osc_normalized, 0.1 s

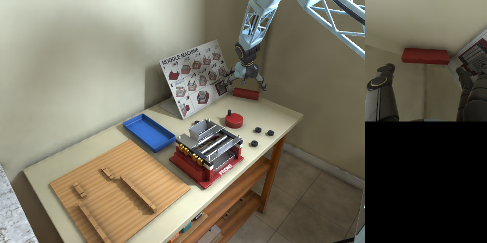R 712 -546 82, 10 -46 -88, 98 22 0, 152, tips 0 -91 176, 30 125 157, 0 89 178, -30 124 157. Base. Camera 275 586 697, 50 -64 -59, -80 -60 -3

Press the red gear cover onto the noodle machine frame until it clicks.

[0.000, 0.000, 0.000, 0.000, 0.000, 0.000, -1.00, 0.000, 0.000, 0.000, 0.000, 0.000, 0.000, 0.000, 0.000, 0.000, 0.000, 0.000, 0.000, 0.000, 0.000, 0.000]
